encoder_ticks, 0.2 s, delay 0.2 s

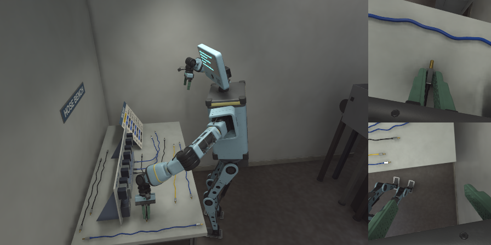R joints 140 73 -98 115 -69 104 -161, 356 -364 429, 14 7 -99, 44 -90 0, 110. L joints 83 68 -111 73 -114 70 -51, 363 662 16, -19 47 -86, 93 36 -1, 14. Torso joints 507. Base. Camera -14 1429 1085, 19 -85 -49, -98 -22 1
3640,2877,936,3356,1267,3230,215,110,2996,2826,788,2878,751,2850,1467,14,507,0,0,2048

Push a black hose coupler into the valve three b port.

3640,2877,936,3356,1267,3230,215,110,3056,2887,808,2968,761,2970,1446,1,507,0,0,2048
